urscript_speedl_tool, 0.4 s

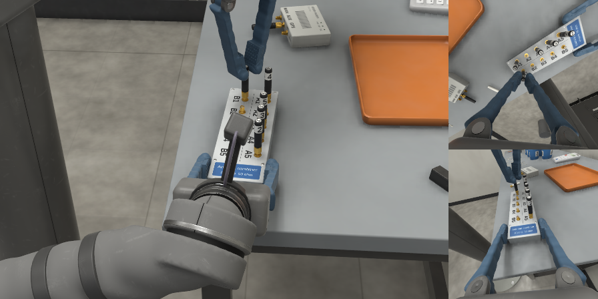R 10 580 671, 13 42 90, 99 0 -14, 69. L 23 522 825, 0 100 0, -77 0 -64, 8. Camera 604, -1 63 78, 100 1 0

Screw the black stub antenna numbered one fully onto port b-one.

speedl(in_tool([0.000, 0.000, 0.000, 0.00, 0.00, 0.00]), a=5) # right
rq_move(134) # right
speedl(in_tool([-0.001, -0.001, 0.000, 0.00, 0.00, 0.01]), a=5) # left
rq_move(207) # left
